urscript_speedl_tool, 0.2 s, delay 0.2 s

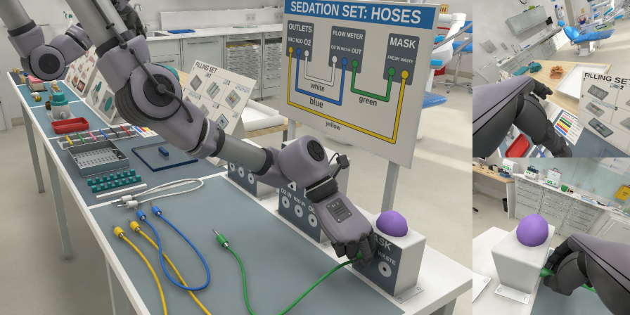R 243 500 681, 27 95 13, 45 0 -90, 11, tips 13 33 124, 21 59 126, 5 60 126, -12 43 56, -28 40 51. L -332 194 1460, 22 97 6, 2 6 -100, 96, tips 15 12 123, 26 -105 124, 5 -106 125, -16 -106 122, -40 -102 103. Base. Camera 1430, 0 39 92, 100 0 0

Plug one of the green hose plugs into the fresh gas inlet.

speedl(in_tool([-0.031, 0.011, -0.004, 0.03, -0.05, -0.03]), a=5) # right
rq_move(218) # right
set_thumb([-0.002, -0.010, 0.001]) # right
set_index([0.000, 0.006, 0.001]) # right
set_middle([0.000, 0.006, 0.000]) # right
set_ring([0.000, 0.000, 0.000]) # right
set_little([0.000, 0.000, 0.000]) # right
speedl(in_tool([0.000, 0.000, 0.000, 0.00, 0.00, 0.00]), a=5) # left
rq_move(0) # left
set_thumb([0.000, 0.000, 0.000]) # left
set_index([0.000, 0.000, 0.000]) # left
set_middle([0.000, 0.000, 0.000]) # left
set_ring([0.000, 0.000, 0.000]) # left
set_little([0.000, 0.000, 0.000]) # left
set_base([0.000, 0.000, 0.00])
